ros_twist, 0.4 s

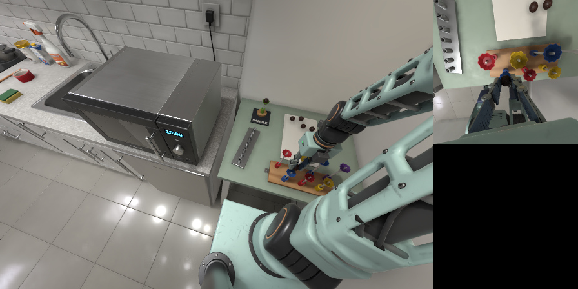R 323 -79 160, 0 0 -100, 16 -99 0, 27. Camera -14 155 722, 51 15 -85, 29 -96 0

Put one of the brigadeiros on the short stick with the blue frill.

twist: {linear: {x: -0.017, y: 0.001, z: -0.039}, angular: {x: 0.00, y: 0.00, z: 0.00}}
gripper: {position: 0.023}
